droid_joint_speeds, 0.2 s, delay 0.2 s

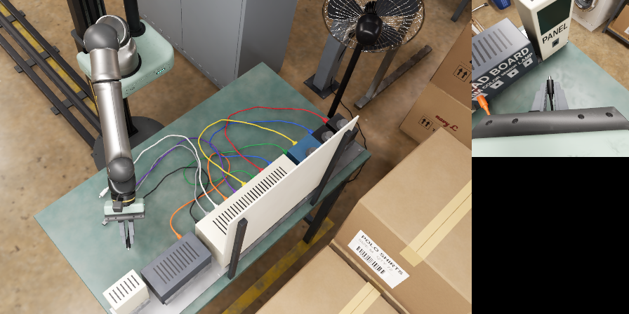R joints 35 44 3 83 -20 12 20, 667 -413 993, 54 -40 -74, -59 -81 1, 12. Torso joints 542. Camera 1180 -584 2336, -33 39 -86, 68 73 7

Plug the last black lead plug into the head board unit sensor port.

[0.72, 0.45, 1.20, -0.27, -0.15, 0.39, -1.22, 1.00, 0.000]
